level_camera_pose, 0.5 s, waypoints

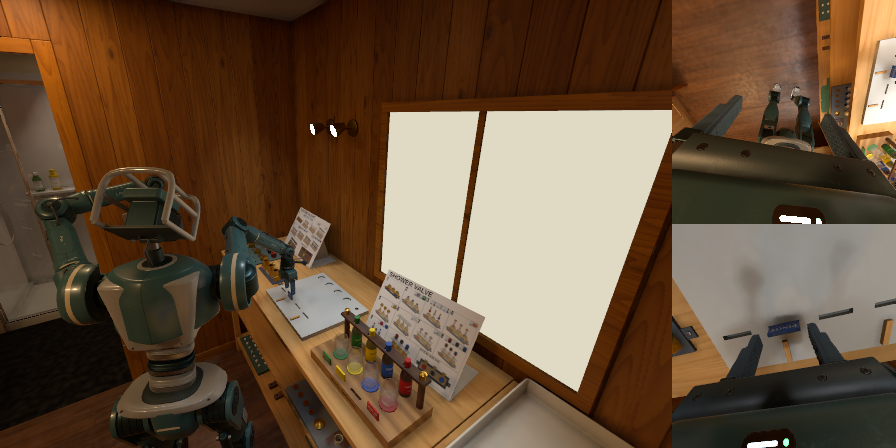R -231 822 1311, 3 100 2, 53 0 -85, 64. L -694 458 1140, 0 100 0, 99 0 16, 110. Base. Camera 893, 0 34 94, 100 0 0
R442705578503600502553500415064 L326615535500600500599500516110 B500500500

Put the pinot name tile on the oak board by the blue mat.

R442714578502600502554501416064
